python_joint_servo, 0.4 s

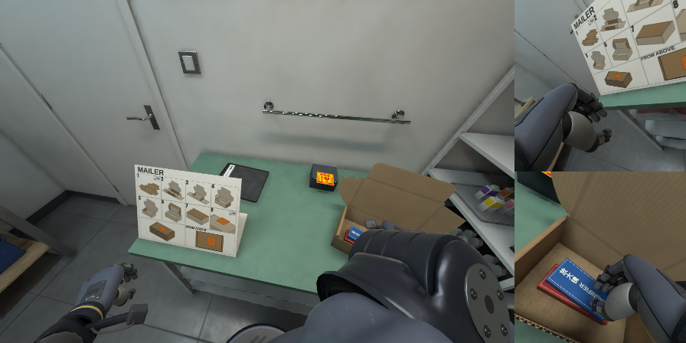R joints -52 4 61 131 29 -64 32, 117 -555 851, 6 1 -100, 39 -92 1, 15, tips 15 33 124, 21 62 125, 4 65 125, -12 67 122, -28 64 109. L joints 30 55 -61 141 6 -75 65, 420 149 922, 24 -5 -97, -95 20 -24, 18, tips 15 -30 124, 21 -63 125, 4 -63 125, -12 -64 122, -27 -66 109. Torso joints 723. Base. Head -34 42. Camera 119 -45 1442, 62 -42 -67, -56 -83 0
right.servo_j([-0.900, 0.067, 1.062, 2.283, 0.507, -1.119, 0.563])
right.gripper.move(0.015)
right.move_thumb(0.015, 0.033, 0.124)
right.move_index(0.021, 0.062, 0.125)
right.move_middle(0.004, 0.065, 0.125)
right.move_ring(-0.012, 0.067, 0.122)
right.move_little(-0.028, 0.064, 0.109)
left.servo_j([0.523, 0.963, -1.068, 2.462, 0.113, -1.302, 1.143])
left.gripper.move(0.018)
left.move_thumb(0.015, -0.030, 0.124)
left.move_index(0.021, -0.063, 0.125)
left.move_middle(0.004, -0.063, 0.125)
left.move_ring(-0.012, -0.064, 0.122)
left.move_little(-0.027, -0.066, 0.109)
torso.move(0.723)
base.move(0.000, 0.000, 0.000)
head.move(-0.600, 0.730)

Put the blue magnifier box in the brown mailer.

right.servo_j([-0.933, 0.064, 1.130, 2.385, 0.539, -1.174, 0.588])
right.gripper.move(0.026)
right.move_thumb(0.015, 0.025, 0.124)
right.move_index(0.021, 0.066, 0.125)
right.move_middle(0.004, 0.066, 0.125)
right.move_ring(-0.012, 0.065, 0.122)
right.move_little(-0.028, 0.068, 0.109)
left.servo_j([0.523, 0.969, -1.066, 2.465, 0.115, -1.299, 1.144])
left.gripper.move(0.019)
left.move_little(-0.027, -0.065, 0.109)
